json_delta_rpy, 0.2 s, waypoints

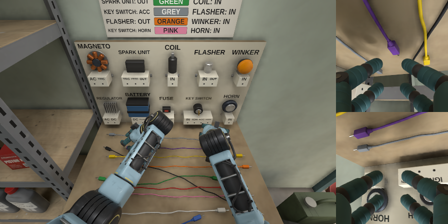R 583 -189 925, 74 -27 -62, 34 94 0, 23, tips 19 -19 131, 19 20 131, -19 20 131, -19 -20 131. L 576 169 875, 24 65 -72, -94 35 0, 23, tips 19 20 131, 19 -20 131, -19 -19 131, -19 19 131. Base. Head 0 41. Camera 138 0 1420, 75 0 -66, 0 -100 0

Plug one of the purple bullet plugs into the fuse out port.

{"right": {"position": {"x": 0.0, "y": -0.1, "z": -0.1}, "thumb": {"thumb_x": 0.0, "thumb_y": -0.3, "thumb_z": -0.1}, "index": {"index_x": 0.0, "index_y": -0.1, "index_z": 0.1}, "middle": {"middle_x": 0.0, "middle_y": 0.4, "middle_z": -0.3}, "ring": {"ring_x": 0.0, "ring_y": -0.4, "ring_z": -0.3}}, "left": {"position": {"x": 0.9, "y": 3.0, "z": -7.8}, "rotation": {"roll": 3.5, "pitch": -1.2, "yaw": -0.8}, "thumb": {"thumb_x": 0.0, "thumb_y": 0.5, "thumb_z": 0.0}, "index": {"index_x": 0.0, "index_y": 0.1, "index_z": 0.1}, "middle": {"middle_x": 0.0, "middle_y": -0.2, "middle_z": 0.1}, "ring": {"ring_x": 0.0, "ring_y": 0.2, "ring_z": 0.1}}, "head": {"pan": 0.1, "tilt": -0.1}}
